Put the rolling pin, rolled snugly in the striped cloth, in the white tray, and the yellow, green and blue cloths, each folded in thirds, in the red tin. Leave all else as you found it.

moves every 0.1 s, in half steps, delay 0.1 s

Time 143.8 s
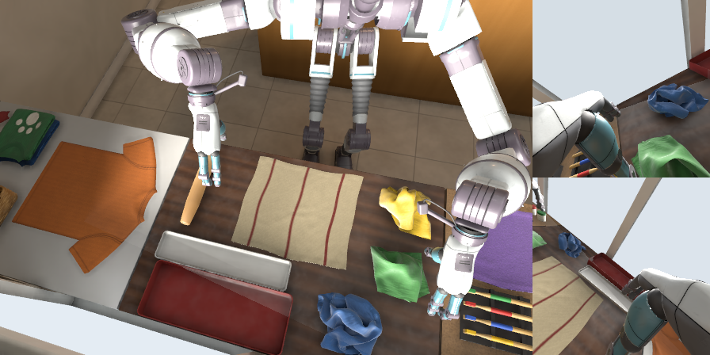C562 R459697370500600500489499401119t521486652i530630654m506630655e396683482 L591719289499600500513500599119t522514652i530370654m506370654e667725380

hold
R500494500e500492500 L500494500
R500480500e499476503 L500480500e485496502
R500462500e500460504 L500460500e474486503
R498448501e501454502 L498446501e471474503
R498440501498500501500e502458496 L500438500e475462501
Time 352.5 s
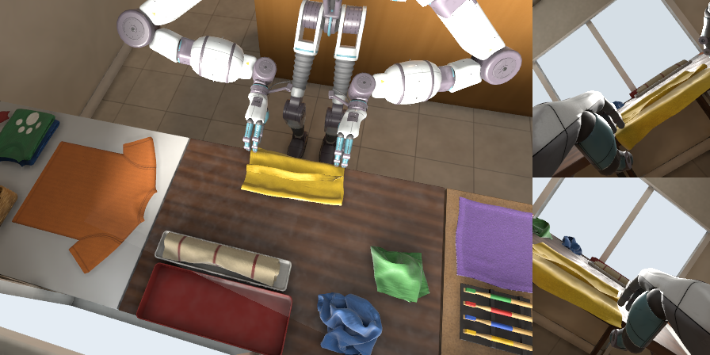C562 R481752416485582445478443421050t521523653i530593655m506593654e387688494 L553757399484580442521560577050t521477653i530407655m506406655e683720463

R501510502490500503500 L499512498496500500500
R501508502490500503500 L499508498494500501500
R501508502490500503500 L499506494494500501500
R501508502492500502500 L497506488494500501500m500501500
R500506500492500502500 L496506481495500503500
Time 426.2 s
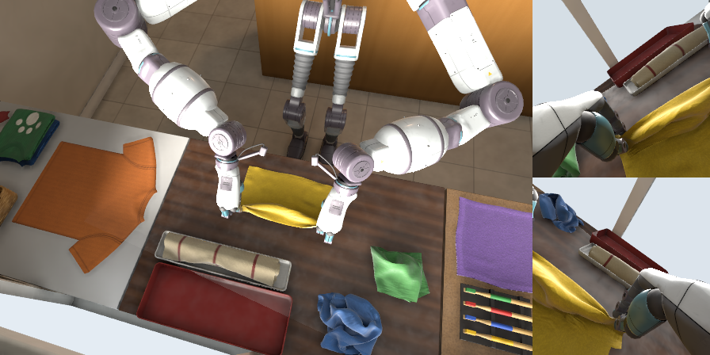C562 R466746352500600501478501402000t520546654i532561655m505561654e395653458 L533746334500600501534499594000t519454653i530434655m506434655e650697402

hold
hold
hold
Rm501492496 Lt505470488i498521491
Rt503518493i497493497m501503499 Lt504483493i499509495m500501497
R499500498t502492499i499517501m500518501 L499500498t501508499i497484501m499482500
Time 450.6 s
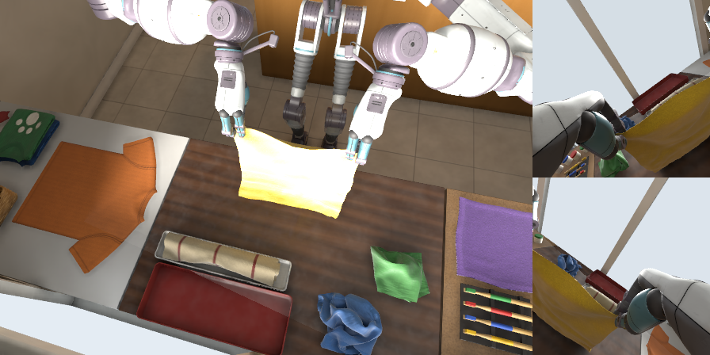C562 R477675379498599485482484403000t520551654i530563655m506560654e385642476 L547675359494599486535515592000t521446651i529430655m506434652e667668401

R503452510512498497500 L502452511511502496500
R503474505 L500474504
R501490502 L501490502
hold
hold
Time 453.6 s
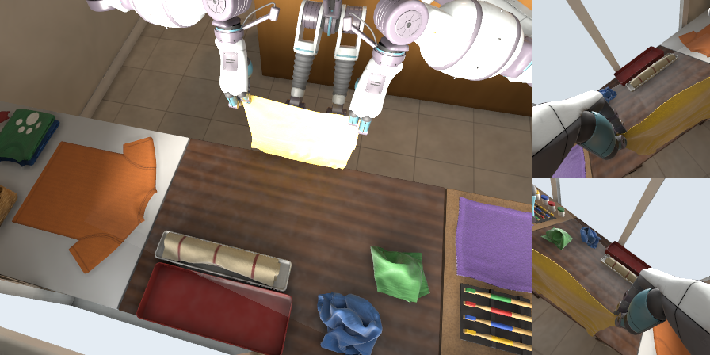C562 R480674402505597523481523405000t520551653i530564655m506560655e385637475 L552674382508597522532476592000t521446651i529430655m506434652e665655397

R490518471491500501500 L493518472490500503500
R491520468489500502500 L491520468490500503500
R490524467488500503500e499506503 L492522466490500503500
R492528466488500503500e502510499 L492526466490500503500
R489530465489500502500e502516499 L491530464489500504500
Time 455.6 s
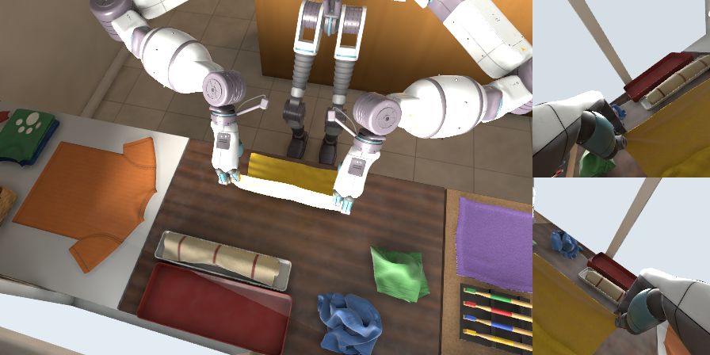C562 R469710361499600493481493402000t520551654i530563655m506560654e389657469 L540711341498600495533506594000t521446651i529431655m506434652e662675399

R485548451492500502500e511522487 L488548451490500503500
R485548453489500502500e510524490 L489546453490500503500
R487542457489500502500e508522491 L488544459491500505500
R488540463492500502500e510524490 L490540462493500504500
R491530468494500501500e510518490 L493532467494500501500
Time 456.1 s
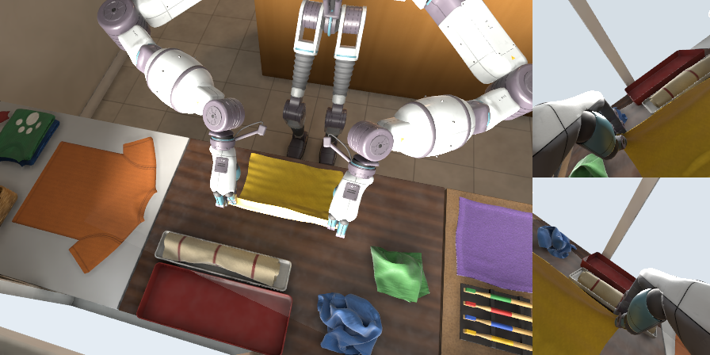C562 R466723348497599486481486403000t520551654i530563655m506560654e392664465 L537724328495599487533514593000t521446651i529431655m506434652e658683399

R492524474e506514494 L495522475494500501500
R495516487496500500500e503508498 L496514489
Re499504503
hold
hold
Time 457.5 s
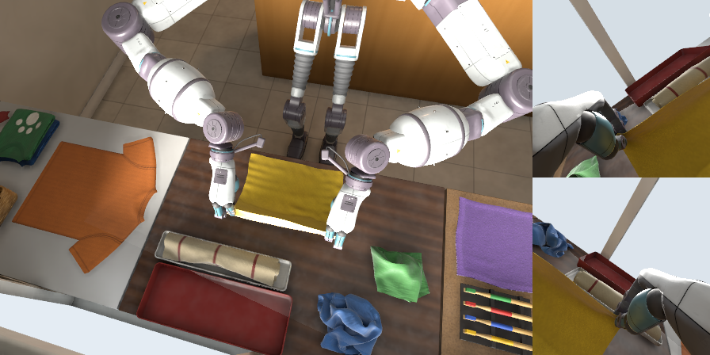C562 R464728343497598483481483403000t520551654i530563655m506560654e393666465 L536728323494599484533517593000t521446651i529431655m506434652e657685400

R506510531496504500500 L506512527497496502500
R506512534494504501500 L506510531494496501500
R508514534492504502500 L507512533492496502500
R508516534492502502500 L507514533492498502500
R508516534490500503500e492514523 L509516532490498503500
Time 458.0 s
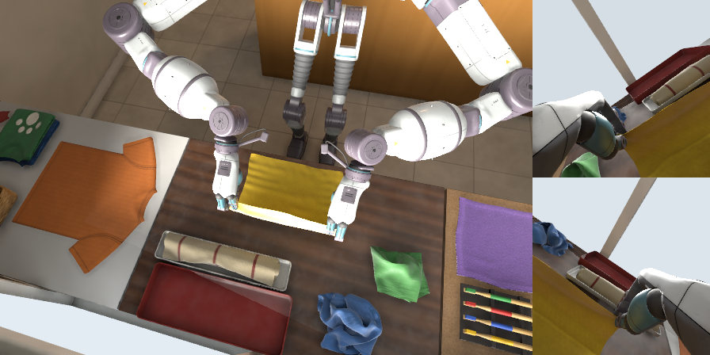C562 R466730351495597478477478405000t520551654i530563655m506559654e391670470 L537730330493598479530522593000t521446651i529431655m506434652e660688404

R508518534486500504500e492516526 L508518534486500504500
R507520533482500506500 L508518534482500506500
R507522533482500506500 L508520534482500506500
R507524533481500504500 L509524532482500506500
R507526533481500504500 L507526533482500506500e521520529
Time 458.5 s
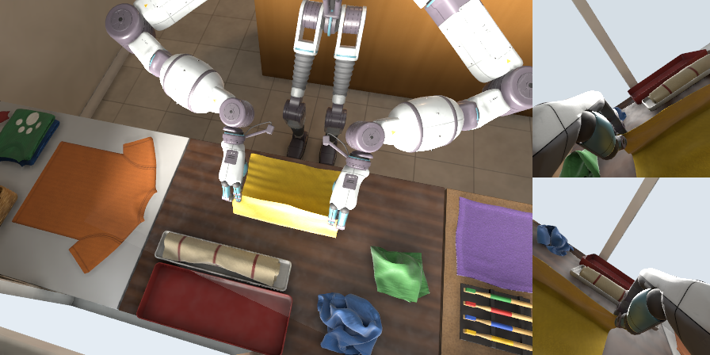C562 R468734359492594466479465409000t520550654i530563655m506559654e389676477 L539735338489594467528535589000t521446651i529431655m506434652e666693411

R506530534480500505500 L508530534481500507500t504478490
R507532533480500505500 L508530534480500505500
R508534534480500505500e502534527 L510534533480500505500
R508532530482500506500e503530521 L508532530482500506500
R505528525484500505500e504526519 L505528525484500505500
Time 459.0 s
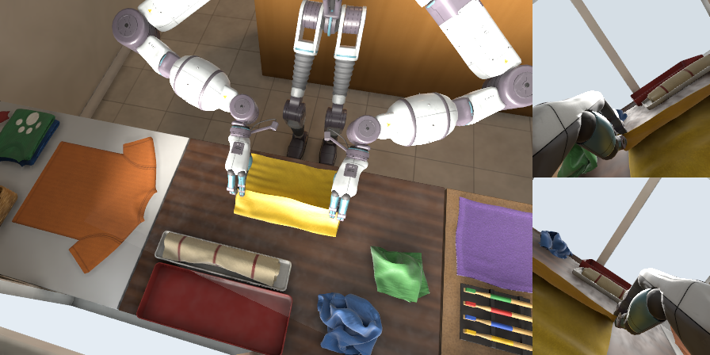C562 R470741366489587452480451416000t520550654i530563655m506559654e389683483 L541741345485587453526549583000t521446651i529431655m506434652e670699418

R504522519488500503500 L504522519489500504500
R502514511 L502512511
R500506504498500501500
L500500500
hold
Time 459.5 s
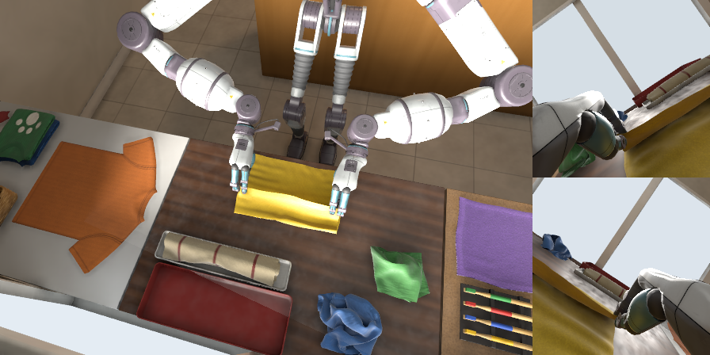C562 R471745369487582444481443420000t520550654i530562655m506559654e390688486 L542745348483582446524557579000t521446651i529431655m506434652e672702422

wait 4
L498500501
hold
hold
hold
R500498500
R500500504
R502502511 L501502502
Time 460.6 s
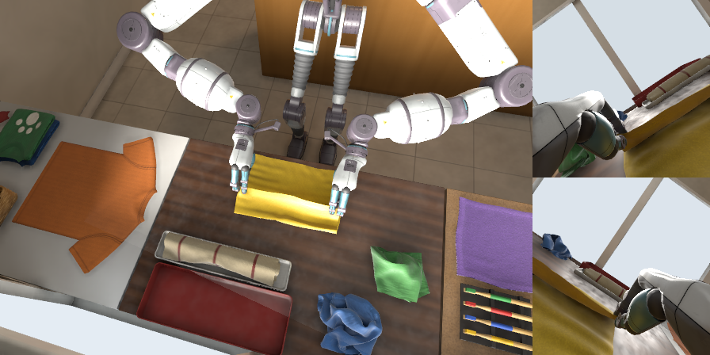C562 R471745369487582445481443420000t520550654i530562655m506559654e390688486 L542745348483583446524556579000t521446651i529431655m506434652e671703422

R504506519 L502504503497500499500
R507506524 L503504505
R507506524 L501504506
R507504519
R503504512 L501502502
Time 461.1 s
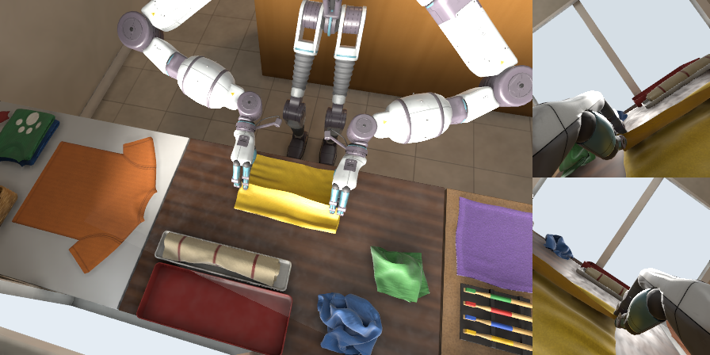C562 R472746374487582445481443420000t520550654i530562655m506559654e390689488 L542746349483582445524557578000t521446651i529431655m506434652e672703423

R501502506
hold
hold
Rt504531487i499479491m501493496 L500498500503500501500t504478491i500519492
R500498500502500499500t503516493i500492496m500503499 Lt502491496i500508496m500495500
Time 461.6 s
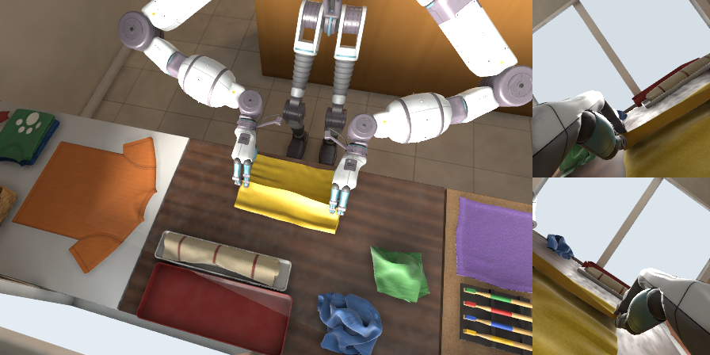C562 R472746375487582445481443420000t520550654i530562655m506559654e389689489 L542746350483582445524557578000t521446651i530431655m506434652e672703423

R500496500504500500500t501490499i500516501m499520502 L500498500503500498500t500517502i500487500m499480503
R499496503504500500500t501472500i501533500m499532501 L501498502503500498500t500532503i499475500m500473503
R499496503504500500500t502468501i499533500m500529501e497488495 L501496502506500499500t501537502i499476500m500480501
R499498503506500499500t500475500i500523499m500516499 L503498501506500499500i500482500m500485500
R500496504508500498500t500489499i500508499m500511499 L503498505508500498500t500510500i500492500
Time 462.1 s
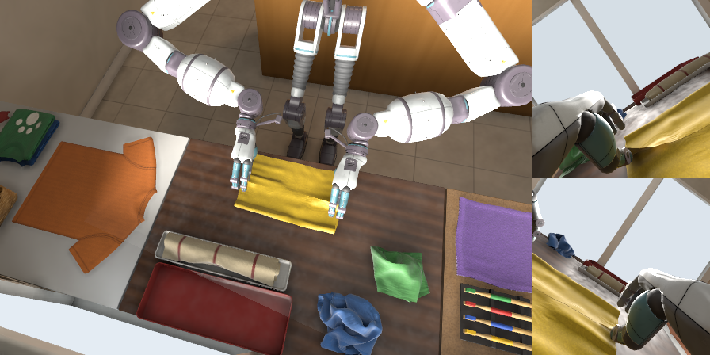C562 R472745376487584447481446418048t522524654i530594655m506591655e389688489 L542745350484584449525554581049t522477653i530407654m506408654e672702422

R502500511510500497500 L507500512510500497500m500495500
R503498521512502497500t500499500 L509500523513500495500
R504500530516502495500m500501500 L513500530516498495500e509480495
R506500534518502494500 L513500534516498495500
R506500534518502494500 L514498536518498494500
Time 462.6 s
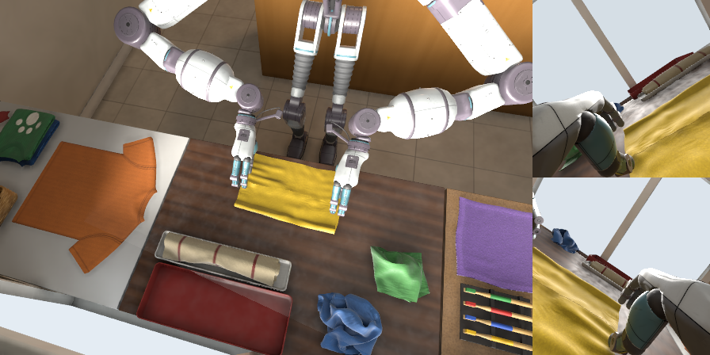C562 R473746382490590458478457413061t521517653i530598654m506598654e388685489 L545746356487590458526544586060t522482654i530402655m506402654e674698421

R507500533519502496500 L511500535518498494500
R507496528519502496500e496484493 L509496532518498494500
R508496526519502496500e497482490 L507496528518498494500
R509494523518502494500 L504494528518498494500
R508494526516502495500 L505494529518498494500
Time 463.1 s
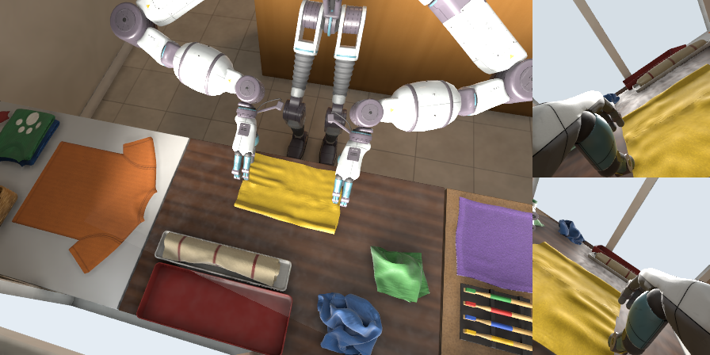C562 R475745389492595471476470408061t521517653i530598654m506598654e387682489 L547745364491595471526530592060t522482654i530402655m506402654e675696421

R507496528516502495500 L506498534518498494500
R510498533514500496500 L506498538516498495500
R513500539514500496500 L505500545514500496500e502492496
R513502543514500496500 L504504551512500497500e503494498
R514502545512500497500 L504504551511500496500
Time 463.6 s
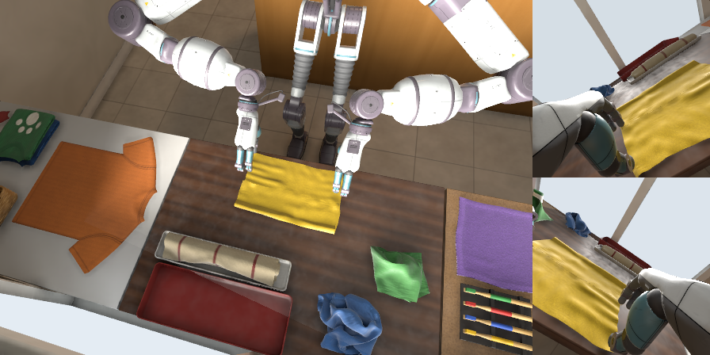C562 R477745398496598483474482405061t521517653i530598654m506598654e386680489 L549745374495599484527517595060t522482654i530402655m506402654e675695420

R513504539511500498500e498494501 L501504546510500497500
R511504531508500498500 L500504537508500498500
R505502516506500499500 L500504521506500499500
hold
hold
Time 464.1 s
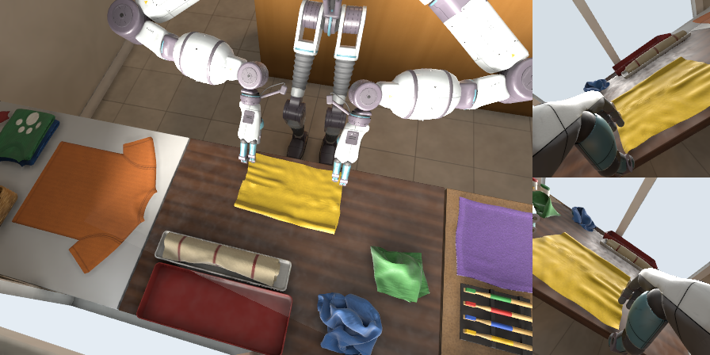C562 R480746406497599490474490404061t521517653i530598654m506598654e385679490 L549746384497599490527510596060t522482654i530402655m506402654e675695420

hold
hold
R502510508492500502500 L500508507497500502500
R503522517484500505500 L499518514494500501500
R505532525480500505500 L500526521494500501500
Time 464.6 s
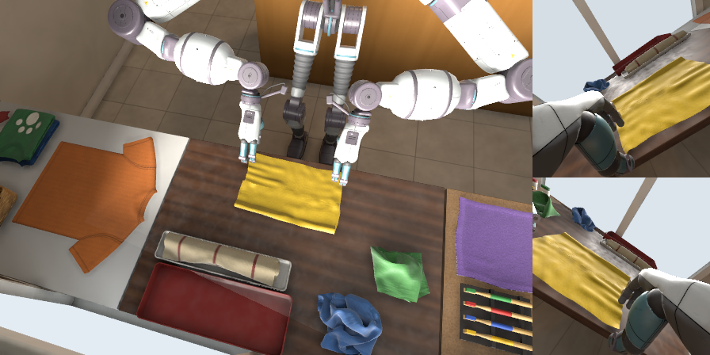C562 R480747406496599487474487404061t521517653i530598654m506598654e385680491 L549747384496599489527511596060t522482654i530402655m506402654e675695421

R506532522480500505500 L499524519494500501500
R505530516486500504500 L501524513494500501500
R503526510490500503500 L501522506
R501520506492500502500e503512505 L502518503498500501500
R501518506492500502500e502510503 L502516503497500502500
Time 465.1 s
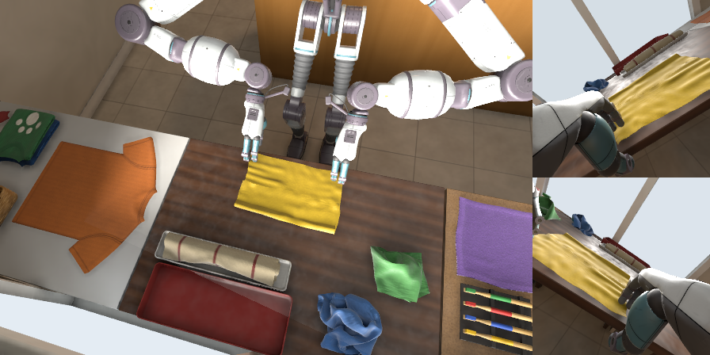C562 R481754410493596474474473407061t521517653i530598654m506598654e387688496 L549753387496599485526516595060t522482654i530402655m506402654e676699424

R502514508490500503500 L502514508492500502500
R502514511487500505500 L503514512488500503500
R503516512484500505500 L506516518481500504500
R504516514480500505500 L506518522476500507500e514516531
R505516516480500505500m500496500 L508518526473500509500m500503501e514518536
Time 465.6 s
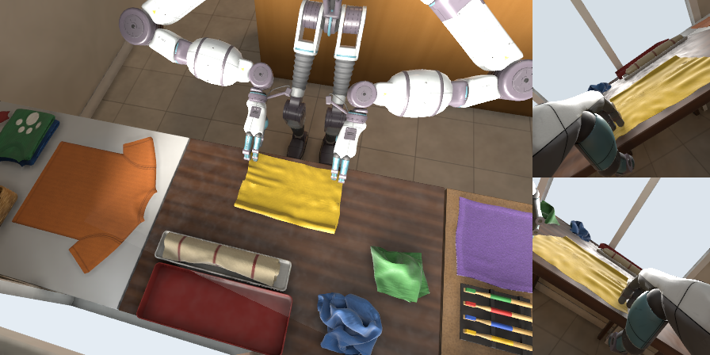C562 R481756412489591461476459412063t521517653i530599654m506601654e388692499 L550756390492595471526530592062t522482654i530401655m506399654e678703429

R505516516478500506500 L506518527470500508500m500504501e511522535
R504516514478500506500i500499500m500495500 L504518523470500508500m500505500
R503516512478500506500m500495500 L504518519471500510500m500506500
R503516512476500507500i499498500m500494500 L504518519471500510500m500506499
R503516512476500507500e513526506 L504518519470500508500
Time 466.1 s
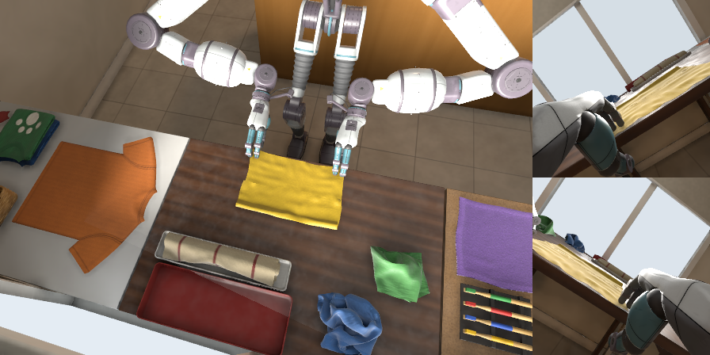C562 R482758414485582445478443421062t521517653i530599654m506600655e390698502 L551758393486585450522552582061t522482654i530401655m506399655e680707437

R503516512476500507500 L504518519470500508500m500506499
R501516509478500506500i500498500m501494500 L505518516472500507500
R500514507481500507500 L503516512476502507500
R501512506487500505500 L502514511482502506500e496512509
R500510504492500502500m500494499 L501510506490500503500e495506503
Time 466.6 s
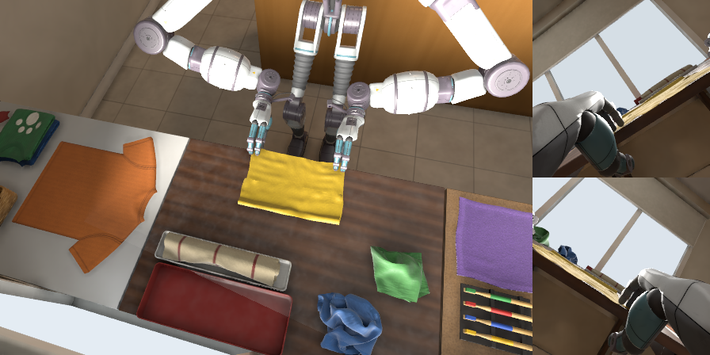C562 R482760416481568430482427434061t521517653i529598655m506599655e393704504 L552761396481570431519572567060t522482654i530401655m506402655e680713444

Li500501500m500505499
Rm500495498
Ri501498500
hold
Rm499495499 Li500501500
R499504498t500503500i500496500m499499500 L499504498500500500500t500497500i500504500m500502500
R499504498498500501500t500507500i500493500m499500500 L499504498497500502500t500493500i500507500m500501500
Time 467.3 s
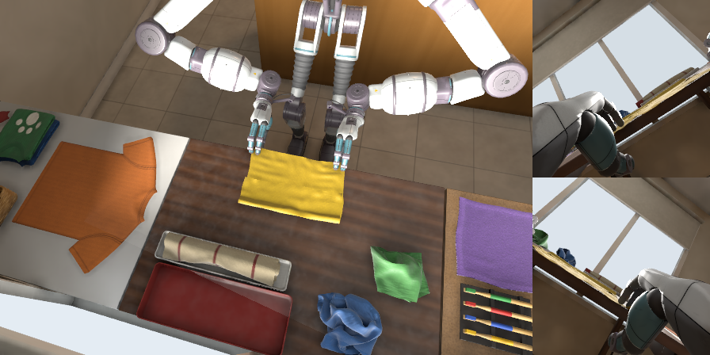C562 R483760416481566428482425436060t521517653i530598655m506598654e394705505 L552761397480567428518574565060t522482654i530401655m506402655e680714444

R498502497494500501500t500510500i500490500 L498502497492500502500t500490500i500510500
R500502496490500503500t500511500i500499500 L498500497490500503500t500489500i500504500
R500500496490500503500t500510500m501500500 L500500496492500502500t500489500i500499500
R498500497492500502500t500510500 L501500497492500502500t500497500i500502500m500501500
R498498497492500502500t500499499i500497499m500499500 L500498496492500502500t500496498i500509499m500505499
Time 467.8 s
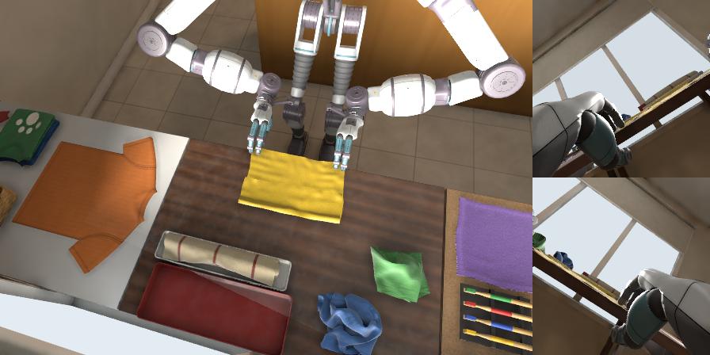C562 R483760415479561423484421441045t522531653i530596655m506598654e395707505 L552761396479562424516579559044t522468654i530405655m506403655e679715445

R499498498492500502500t501507498i499489499m500495500 L499498498492500502500t499500500i500502500m500502500
R500498500492500502500t499500500i500497500m500497500e504504491 L499498498492500502500t499497500i500503500m500504500
R500498500494502501500t500500501i500497501m500495501 L500498500492500502500t500499500i500504500m500506500
R499498498495500503500t499499501i500496500m500494500 L499498498494500501500t500497500i500509500m500509500
R499496498497500502500t500502500i500491500m500491500 L499496498496500500500t500497500i500506500m500510500
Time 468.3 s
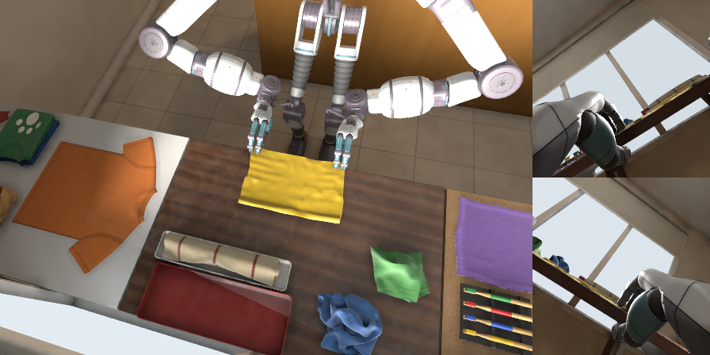C562 R482759415478556420485417447037t521534653i530590655m506593655e395708504 L552760395478556420515583554034t521466653i530412655m506410654e678716445

R498496501497500502500t500503500i500493500m500490500 L500496500i500506500m500506500
R500496500t500503500i500495500m500490500 L500496500498500501500i500506499m500505500
R500496500i500494500m500495500 L500496500498500501500t500496499i500505499m500502500
Ri500496499m500499499 Lt501485496i500511497m500505498
R500498500t501512496i500490497m500495498 L500498500t500501500i500502500m500502500
